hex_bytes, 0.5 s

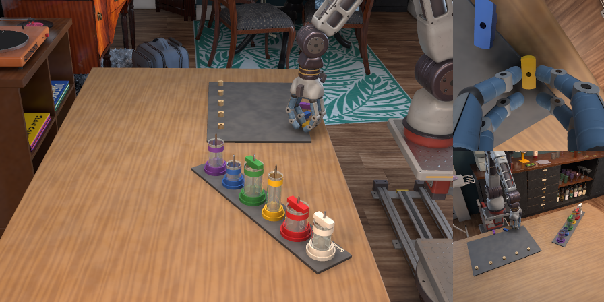R 237 744 1523, -1 100 0, 79 1 -62, 13, tips 18 -14 147, 18 15 147, -18 17 146, -18 -13 147. Base. Camera 772, 1 48 88, 100 -1 0

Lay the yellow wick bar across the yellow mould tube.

7628366FB7F981E871E288007C080280082A80380079D80B800855801800800800
